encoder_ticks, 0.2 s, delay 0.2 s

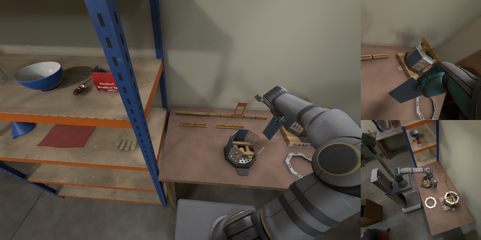R joints -115 -28 -122 99 -71 59 90, 501 -238 173, 4 -8 -100, 37 -93 8, 0, tips 13 33 104, 18 43 106, 4 45 105. Torso joints 516. Base. Camera 19 164 668, 68 6 -73, 9 -100 0
739,1733,655,3170,1238,2715,3070,0,13,33,104,18,43,106,4,45,105,516,0,0,2048

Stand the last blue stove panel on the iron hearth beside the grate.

758,1866,698,3323,1341,2814,3286,0,15,42,102,17,38,104,4,42,104,516,0,0,2048
